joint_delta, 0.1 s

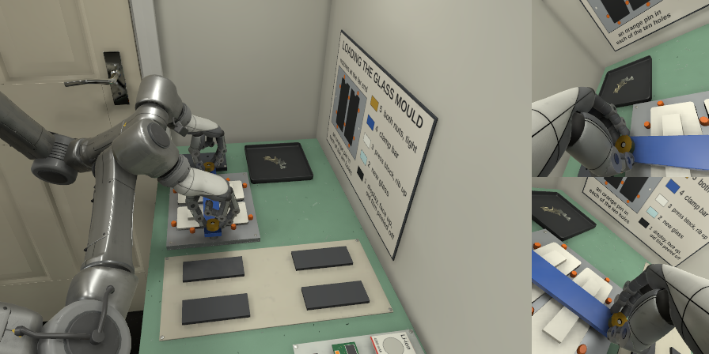R joints 50 7 -68 101 12 -100 81, 556 129 45, 0 0 -100, 100 5 0, 19, tips 16 32 134, 26 64 134, 7 70 135, -11 46 60. L joints 13 24 -13 121 -1 -103 49, 559 346 46, 0 0 -100, -86 -51 0, 22, tips 15 -29 134, 25 -66 135, 7 -66 135, -11 -44 70. Torso joints 720. Base. Camera 556 -505 611, 14 80 -58, 99 -16 2

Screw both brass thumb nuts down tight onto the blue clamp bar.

R499503501500500499499485t503532487i497490497m499481491r500499501 L487528507517564544438483t504464486i498517494m499518491r500500497 B500500500
